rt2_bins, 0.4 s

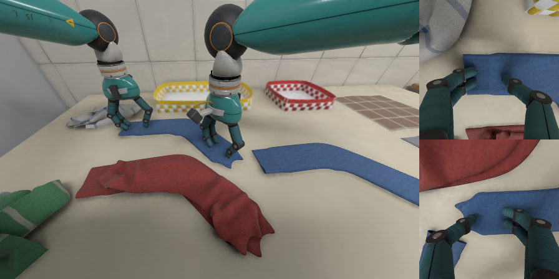R 464 -29 798, 0 0 -100, 77 64 0, 42, tips 0 -30 145, 12 29 147, -12 29 146. L 573 237 798, 0 0 -100, 8 -100 0, 42, tips 0 30 145, 12 -29 146, -12 -29 146. Base. Head 0 40. Camera 193 0 1049, 77 0 -64, 0 -100 0

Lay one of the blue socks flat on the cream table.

0 130 130 126 128 128 128 215 128 140 125 128 119 126 128 119 126 128 125 126 128 128 128 214 128 116 125 128 137 126 128 137 126 128 128 128 128 128
